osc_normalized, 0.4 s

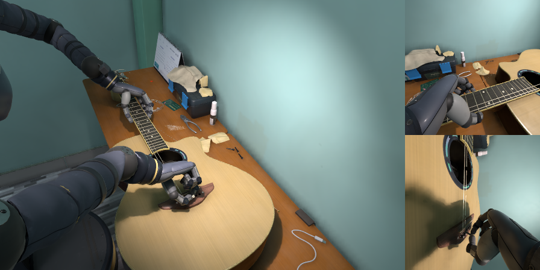R 475 -397 123, 39 -59 -71, 83 56 -1, 0, tips 17 36 106, 19 53 108, 6 45 63, -10 42 56, -22 42 51. L 466 3 109, 1 -57 -82, -100 -1 0, 46, tips 15 -13 124, 21 -75 125, 4 -74 125, -12 -71 122, -27 -72 110. Camera 260 -773 698, 39 66 -64, 88 -47 6

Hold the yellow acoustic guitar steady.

[-0.015, 0.026, 0.004, -0.162, -0.104, -0.001, 0.99, 0.000, 0.000, 0.000, 0.000, 0.000, 0.000, 0.000, 0.000, 0.000, 0.000, 0.000, 0.000, 0.000, 0.000, 0.000, 0.000, 0.000, 0.000, 0.000, 0.000, 0.000, 0.35, 0.000, 0.000, 0.000, 0.000, 0.000, 0.000, 0.000, 0.000, 0.000, 0.000, 0.000, 0.000, 0.000, 0.000, 0.000]
